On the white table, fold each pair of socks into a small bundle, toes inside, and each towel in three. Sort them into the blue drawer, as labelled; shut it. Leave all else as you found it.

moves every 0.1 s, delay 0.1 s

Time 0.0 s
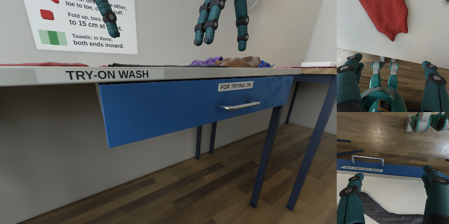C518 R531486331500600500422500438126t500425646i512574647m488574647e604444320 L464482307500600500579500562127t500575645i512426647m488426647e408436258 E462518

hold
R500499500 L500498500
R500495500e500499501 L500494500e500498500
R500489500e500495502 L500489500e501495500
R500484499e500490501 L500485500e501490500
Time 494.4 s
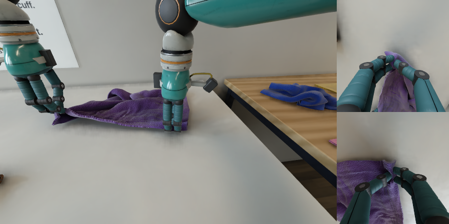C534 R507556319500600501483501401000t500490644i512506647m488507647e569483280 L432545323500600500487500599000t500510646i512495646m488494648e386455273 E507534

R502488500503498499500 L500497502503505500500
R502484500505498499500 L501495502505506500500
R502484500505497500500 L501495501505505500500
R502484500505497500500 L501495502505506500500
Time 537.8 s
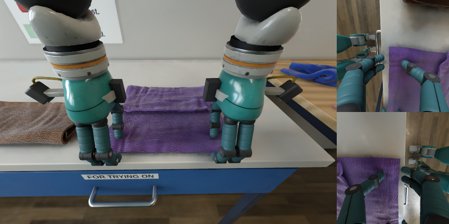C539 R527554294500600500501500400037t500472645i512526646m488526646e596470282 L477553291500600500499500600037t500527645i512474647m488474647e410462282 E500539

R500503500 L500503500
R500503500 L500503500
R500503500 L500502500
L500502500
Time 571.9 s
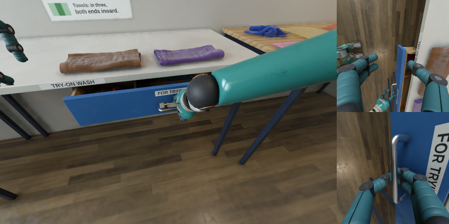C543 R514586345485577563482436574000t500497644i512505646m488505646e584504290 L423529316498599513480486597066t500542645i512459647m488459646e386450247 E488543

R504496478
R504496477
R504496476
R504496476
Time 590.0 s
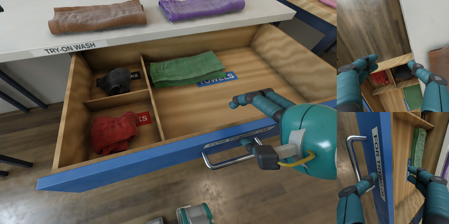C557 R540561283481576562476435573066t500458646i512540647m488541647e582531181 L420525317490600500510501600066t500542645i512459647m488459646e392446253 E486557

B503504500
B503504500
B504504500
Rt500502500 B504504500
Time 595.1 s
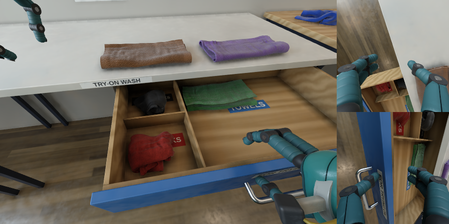C541 R549567270493577563490437577062t500461645i512540647m488541647e571536163 L437531327490600502528501596066t500542645i512459647m488459646e398452269 E497541

Rt500499500
hold
hold
Rt500499501
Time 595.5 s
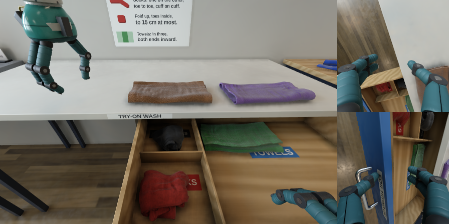C535 R551568267496577563495436577064t500460645i512540647m488541647e567538158 L443532330490600502534501594066t500542645i512459647m488459646e401454275 E500536

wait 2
Rt500499500
R500499501e480499497
R500497502501500500500e464497496
Re464495497
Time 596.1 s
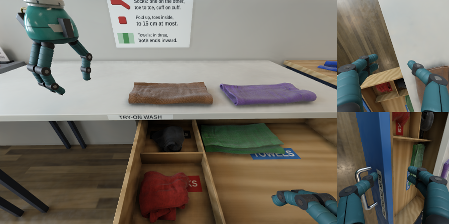C535 R551568267496577564495436577066t500458646i512540647m488541647e559537157 L443532330490600502534501594066t500542645i512459647m488459646e400454275 E500535

Re477496498
hold
Rt500502499
Rt500502499
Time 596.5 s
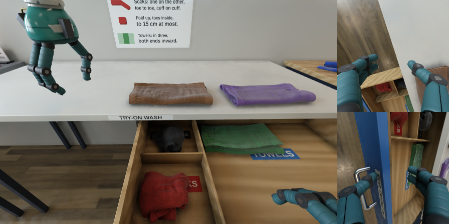C535 R551568267497577564495436576067t500457646i512540647m488541647e554537156 L443533330490600502534501594066t500542645i512459647m488459646e401454275 E500535

hold
Rt500502500
hold
Rt500502500
R500500501 B499500500
Rt500503500
hold
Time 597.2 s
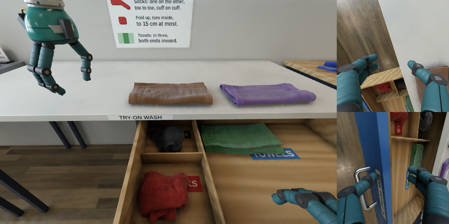C535 R551568267497577564495436577066t500457645i512540647m488541647e554537156 L443533330490600502534501594066t500542645i512459647m488459646e401454275 E500535

hold
R500500501
hold
hold
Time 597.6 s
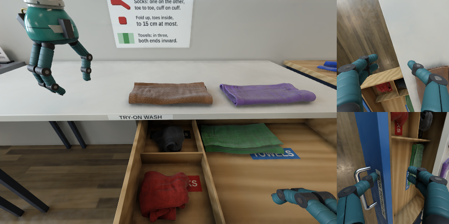C535 R551568267497577564495436577065t500458645i512540647m488541647e554537157 L443533330490600502534501594066t500542645i512459647m488459646e401454275 E500535

R500500500 B496500500
B485500500
B469500500
Rt500499501 B456501501
B450501501
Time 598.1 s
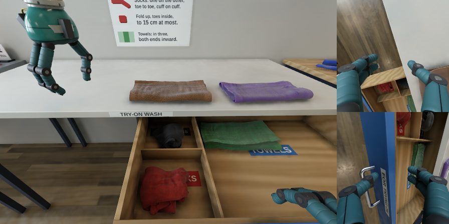C536 R551568267497577564495436577064t500460645i512540647m488541647e554537153 L443533330490600502534502594066t500542645i512459647m488459646e401454271 E500535

Rt500498500 B453501500
B464500500
B481500500
hold
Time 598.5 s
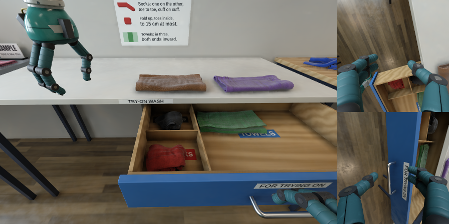C535 R551568268497576565495435576066t500458645i512540647m488541647e554537158 L443532330490599503534501594066t500542645i512459647m488459646e401454276 E500535

hold
hold
hold
hold
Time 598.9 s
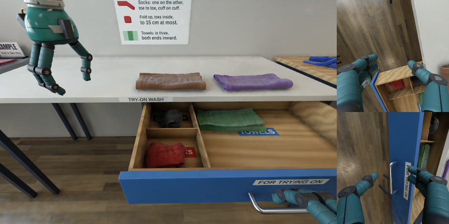C535 R551568267497577564495436577066t500458645i512540647m488541647e554537156 L443533330490600502534501594066t500542645i512459647m488459646e401454274 E500535

hold
hold
hold
hold
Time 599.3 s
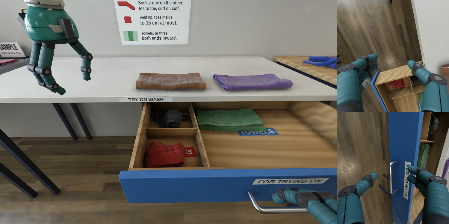C535 R551568267497577564495436576066t500458645i512540647m488541647e554537156 L443533330490600502534501594066t500542645i512459647m488459646e401454275 E500535

R500499502 L500499500
R500494512501500500500e507509513 L501496500
R500492521e509515524 L501493501501501500500
R500493524e511517530 L502494501501502501500
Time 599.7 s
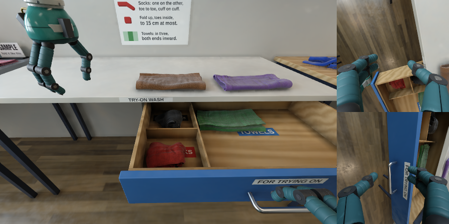C535 R551566272497576565495435576066t500458645i512540647m488541647e556540162 L444531330490599503535500594066t500542645i512459647m488459646e401453275 E500535

R500493524500500500500e508515530 L502498501500502501500
R500492523 L502501501
R499491523 L502501501499501500500
R500488522e506511532 L502501500499502501500
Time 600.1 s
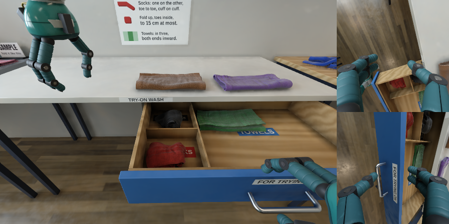C535 R551563282497576565495435576066t500458645i512540647m488541647e557546175 L444531331490599503537501593066t500542645i512459647m488459646e402453275 E500535

R500485523e508510534 L503500500499503501500
R501483523 L503500501499503501500
R500482522 L503500501499503501500
R499483519501501500500 L503501501499503501500
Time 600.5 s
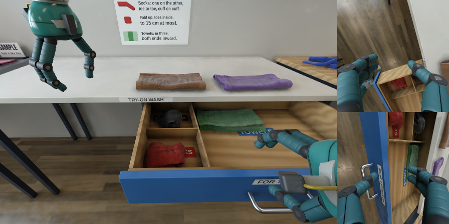C535 R551555292497576565495435576066t500458645i512540647m488541647e559550191 L446531331488599502541503591066t500542645i512459647m488459646e404453276 E500535

R500487517502503500500 L504501501499503501500
R502490514503506500500e499501515 L504500501499503501500
R504492512504509501500e500501509 L504500501499503501500
R507493511506511500500e502500505 L504500501499503502500
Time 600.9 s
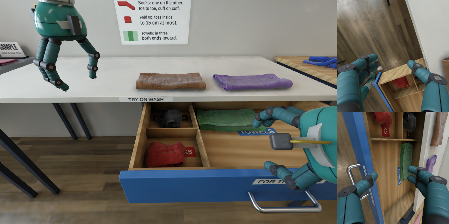C535 R552551298501574568500432574066t500458645i512540647m488541647e558551198 L447531331487599501544505590066t500542645i512459647m488459646e406453278 E500535

R510494511506512500500e499500503 L504501501498503502500
R513494511506512500500e496500502 L504500501498504501500
R515495510506512500500e499500503 L505501501499504501500
R517495509506513500500e500500502 L505501501499504502500
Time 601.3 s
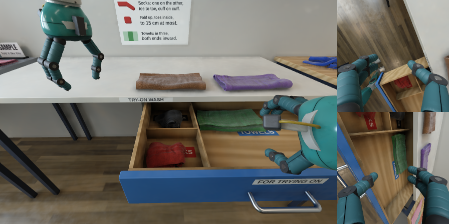C535 R557548303513567573513426566066t500458645i512540647m488541647e557551200 L449531332485599499549508587066t500542645i512459647m488459646e409454279 E500535

R519495509507513500500e498500502 L505501502499504502500
R519495509507514501500e500500503 L505500502498504501500
R520497508507514501500e501500504 L505501501498504501500
R519496509507514500500e502500505 L506500501499504502500
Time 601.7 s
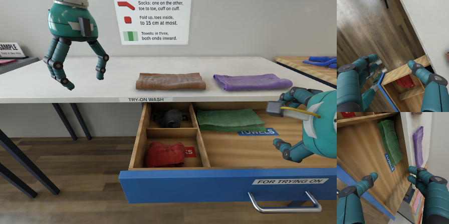C535 R565546307527560575526420555066t500458645i512540647m488541647e557551201 L451532332482598498554511584066t500542645i512459647m488459646e412454281 E500535

R518497509507515500500e499500506 L506502501498505502500
R515496509507515500500e497499509 L506500502498505502500
R512497509507514500500e494499510 L506502501498505502500
R507496510505509500500 L505501501498505502500
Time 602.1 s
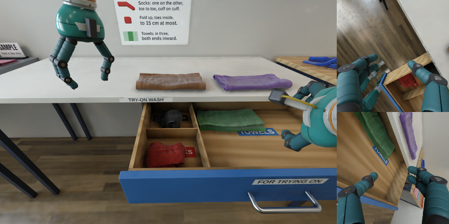C535 R573544311543552573536415539066t500458645i512540647m488541647e556551205 L453532333479598497559515579066t500542645i512459647m488459646e416455282 E500535

R503495511 L506501502498505502500
R500494512497494500500 L506501502498505502500
R499495512494486499500 L506501501498505502500
R498494512493483499500 L506501502498505502500
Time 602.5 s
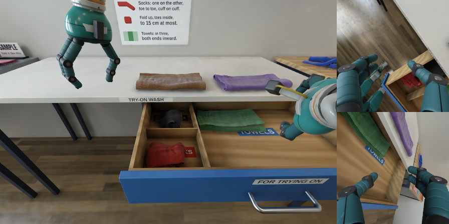C535 R574542316543552574536415539066t500458645i512540647m488541647e559551211 L456532334476597496565519574066t500542645i512459647m488459646e420456284 E500535

R496493512492483499500 L507501502498505502500
R495493512492483500500 L507501501498505502500
R494494512493482500500e526495522 L506501501498505502500
R493495512493482499500e531493522 L507501502498506502500
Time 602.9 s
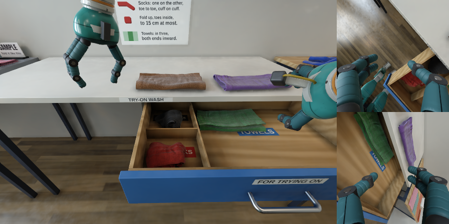C535 R572539321524561576523421556066t500458645i512540647m488541647e569549220 L459533334473596494569524568066t500542645i512459647m488459646e425457285 E500535

R493495512492483499500e527491524 L507501502498506502500
R493495511492483500500 L507500502498505502500
R492496511492482500500 L506501502498505502500
R491497510493482500500 L507501501498506502500
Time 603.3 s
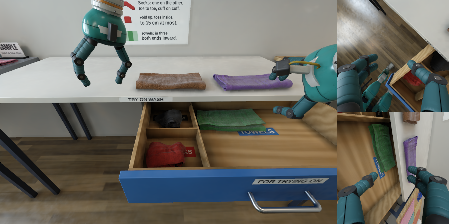C535 R569538326506569572505428569066t500458645i512540647m488541647e578545230 L461533335469595494574528561066t500542645i512459647m488459646e430458286 E500535

R491497509493483499500 L507501502498506502500
R491498508494483499500 L507501502498506502500
R491499507496483499500 L506501502498505502500
R491500507498482499500 L507501501498505502500
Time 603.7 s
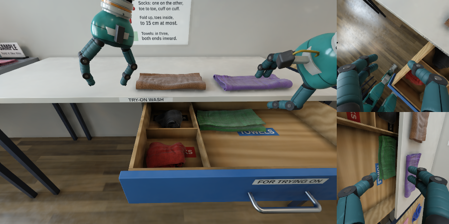C535 R564537330489576564486435575066t500458645i512540647m488541647e583541238 L464534336466594494578532554066t500542645i512459647m488459646e434459287 E500535

R490500507499482499500 L507501501498506502500
R490500506499483499500 L507501501498506503500
R489499506499483498500 L507501502498506503500
R488499506499483498500 L507501502498506502500
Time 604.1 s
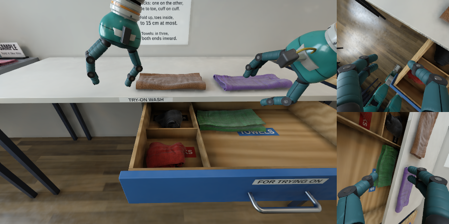C535 R560537333475578558465437569066t500458645i512540647m488541647e587537242 L467534336462592494581537546066t500542645i512459647m488459646e440460288 E500535

R488500506499484499500 L506501501498506502500
R488500506499484499500 L506501501498505502500
R487500505499484499500 L506501502498505502500
R487500505499485499500 L506501502498505502500
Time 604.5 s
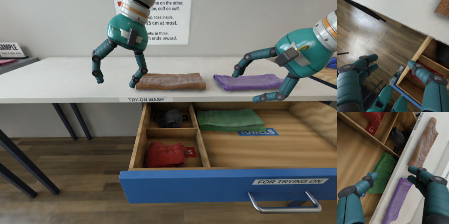C535 R554537335463579549448439560066t500458645i512540647m488541647e589533248 L470534337459591494584540538066t500542645i512459647m488459646e445461288 E500535

R487499505499486499500 L506501501498505502500
R487499504499486499500 L506501501498505502500
R487500504500486499500 L506501501498505502500
R487500504500487499500 L506501501498505502500
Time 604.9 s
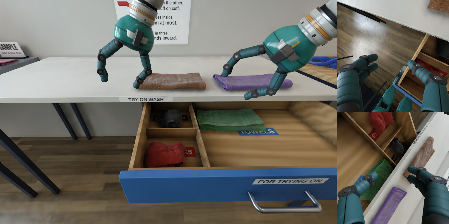C535 R548537337454581537434441546066t500458645i512540647m488541647e589529253 L473535338455589495585544529066t500542645i512459647m488459646e449463288 E500535

R487500504499487499500 L505501501499504501500
R487499504499487498500 L505501501499504501500
R487499503499488499500 L505501501498504502500
R487500502499489499500 L505501501498504502500
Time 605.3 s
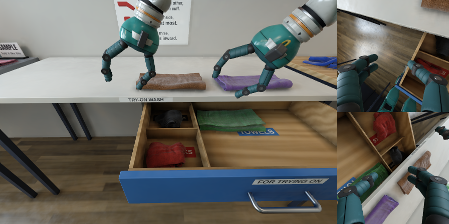C535 R542537338451582528425443535066t500458645i512540647m488541647e588525259 L475535338453588496586546523066t500542645i512459647m488459646e453464287 E500535

R488500503499489499500 L505501501499504501500
R488499503500489499500 L504501502499504501500
R487500502500489499500 L504501501499503502500
R488500502499490499500 L505501501499503502500
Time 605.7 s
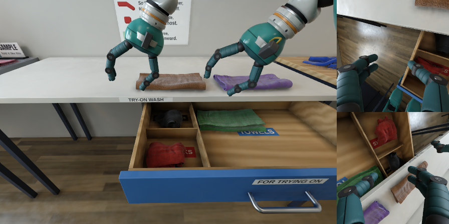C535 R537537339448583519420445522066t500458645i512540647m488541647e585521264 L477535339451587497586549517066t500542645i512459647m488459646e457465287 E500535

R488500502499490499500 L505500501499504501500
R488500501499490499500 L505500501498504501500
R488500501500491499500 L504501501498503501500
R489500502500491499500 L504502500499503501500
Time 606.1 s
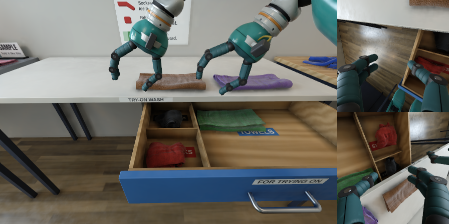C535 R531537339447584509416446510066t500458645i512540647m488541647e582517268 L479536339449586497585551511066t500542645i512459647m488459646e461467286 E500535

R489500501499491500500 L504501501499503501500
R488499501499491500500 L504500501499503501500
R489500501500491499500 L504500501499503501500
R493500500
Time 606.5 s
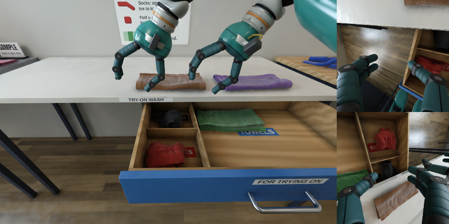C535 R527537340447585502415447500066t500458645i512540647m488541647e578513272 L480536339448585498585552507066t500542645i512459647m488459646e464468285 E500535

R498500500 L500500500
R500500500500500500500
hold
hold
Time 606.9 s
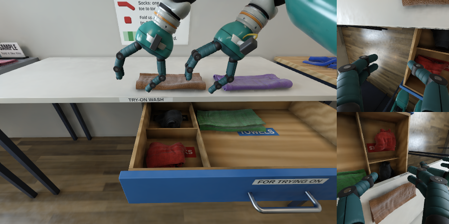C535 R526537340447585500415447497066t500458645i512540647m488541647e578513273 L481536340448585499585552506066t500542645i512459647m488459646e464468285 E500535

R500500500501497499500 L500500500501497499500
R500500500502493497500 L500500500502493498500
R500500501503491497500 L500501500503492497500
R499501501503491497500 L500501500503492497500
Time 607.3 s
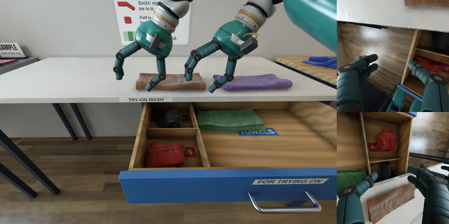C535 R526537340450586498414450489066t500458645i512540647m488541647e577511274 L481536340450587497586550514066t500542645i512459647m488459646e463468286 E500535

R499500500503491497500 L499500501504491497500
R499500500504491496500 L499500501504490497500
R500500500504490496500 L500501500504490496500
R500500500504489496500 L500501500504489496500
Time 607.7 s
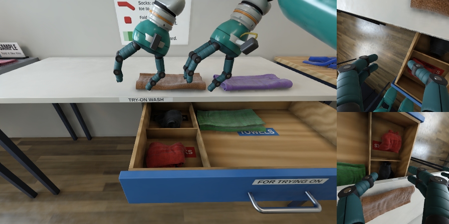C535 R526537340455589496414456474066t500458645i512540647m488541647e577508276 L481536340455589495585545529066t500542645i512459647m488459646e460467286 E500535

R499500500504488496500 L499500500504488495500
R499501500505487495500 L500500500505488495500
R499501500505486495500 L499500500505487495500
R499500500505485495500 L499501500505486495500
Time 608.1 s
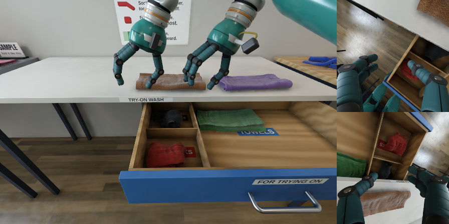C535 R525537340462592494419464455066t500458645i512540647m488541647e576505278 L481537340462592494581536547066t500542645i512459647m488459646e456466287 E500535

R500501500506485494500 L499501500505485495500
R500501500506485494500 L500501500506485494500
R499500500506485494500 L499501500506485494500
R499500500506484494500 L499501500506484494500
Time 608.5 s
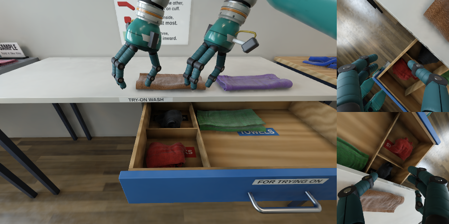C535 R525538340472596495429476434066t500458645i512540647m488541647e575502279 L480537340472596494570525567066t500542645i512459647m488459646e449465288 E500535

R499501500506483494500 L499501500506484494500
R500501500506484494500 L499500500506484494500
R499500499506484494500 L499501499506485494500
R499500499505484494500 L500501499506485494500
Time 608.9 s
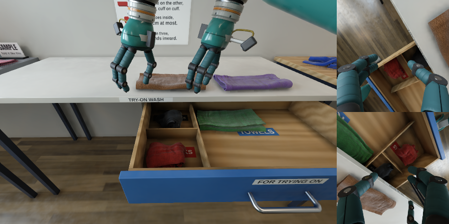C535 R525538340482598498446488417066t500458645i512540647m488541647e574500280 L480537340481598498553512584066t500542645i512459647m488459646e441463288 E500535

R499501500505485495500 L500501500506485494500
R499501500505486495500 L500500500505486495500
R500501499505486495500 L499500500505487495500
R500500499505487495500 L499500500505487495500
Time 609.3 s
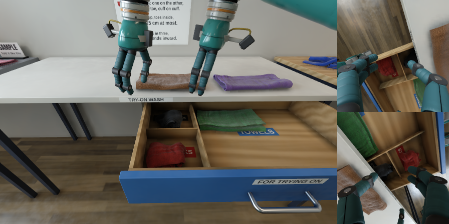C535 R525538340491600503467500405066t500458645i512540647m488541647e574499281 L480538340490599503532500595066t500542645i512459647m488459646e434462287 E500535

R499501500505488495500 L499501500505488495500
R499501500504488496500 L499501500504489496500
R500500500504489497500 L500501499504490496500
R500500500504490497500 L500501499504490496500
